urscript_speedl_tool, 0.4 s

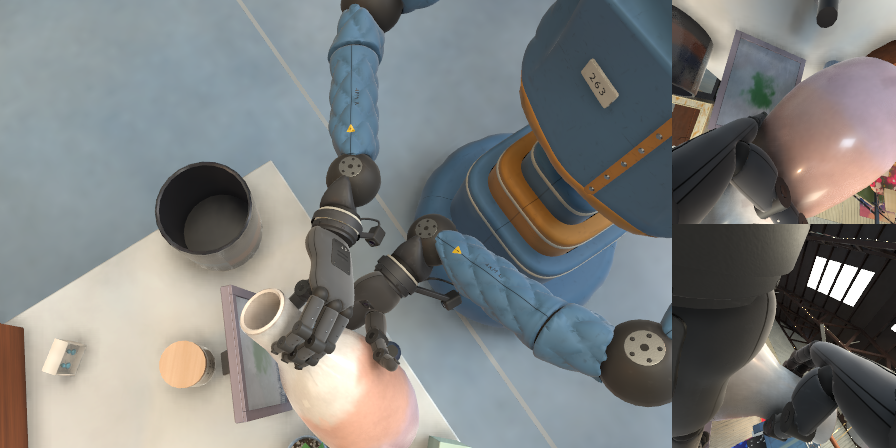R -61 785 55, -66 31 -68, 36 -67 -65, 56, tips 17 8 124, 27 80 125, 6 80 125, -16 81 121. L -4 856 18, -31 -34 -89, 79 -62 -4, 96, tips 17 36 107, 32 -131 105, 6 -131 107, -20 -131 104. Camera 1127, -1 97 25, 100 1 0

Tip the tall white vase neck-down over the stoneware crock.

speedl(in_tool([-0.056, 0.050, -0.026, 0.00, 0.01, 0.03]), a=5) # right
rq_move(147) # right
set_thumb([0.000, 0.000, 0.000]) # right
set_index([0.000, 0.000, 0.000]) # right
set_middle([0.000, 0.000, 0.000]) # right
set_ring([0.000, 0.000, 0.000]) # right
speedl(in_tool([-0.059, 0.050, 0.026, 0.02, -0.01, 0.03]), a=5) # left
rq_move(0) # left
set_thumb([0.000, 0.000, 0.000]) # left
set_index([-0.001, 0.005, 0.004]) # left
set_middle([0.000, 0.000, 0.000]) # left
set_ring([0.000, 0.000, 0.000]) # left
